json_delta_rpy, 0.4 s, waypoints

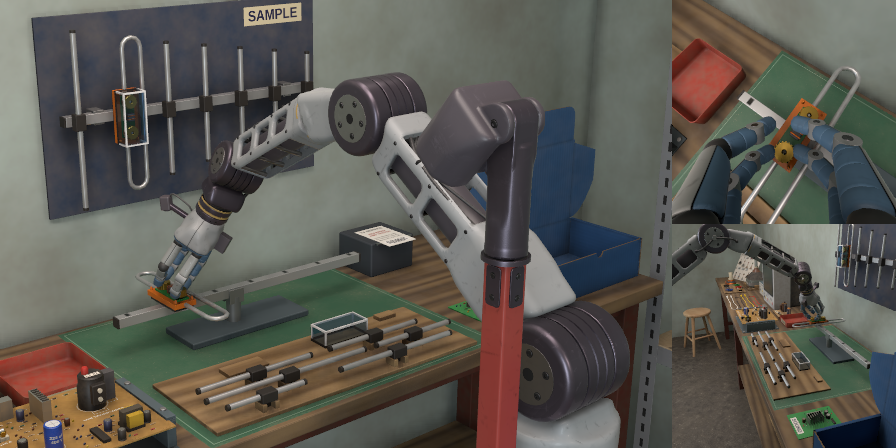R 1100 91 127, 40 31 -86, 60 -80 -1, 16, tips 18 -16 146, 18 16 146, -18 17 147, -18 -18 147. Base. Camera -452 968 806, 74 -60 -31, -63 -78 0

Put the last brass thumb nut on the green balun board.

{"arm": {"position": {"x": 1.6, "y": -5.1, "z": -1.1}, "rotation": {"roll": -0.4, "pitch": 0.0, "yaw": -28.3}, "grip": 0.13, "thumb": {"thumb_x": 0.0, "thumb_y": -0.5, "thumb_z": 0.2}, "index": {"index_x": 0.0, "index_y": 0.3, "index_z": 0.1}, "middle": {"middle_x": 0.0, "middle_y": -17.7, "middle_z": -6.8}, "ring": {"ring_x": 0.0, "ring_y": 19.1, "ring_z": -8.0}}}
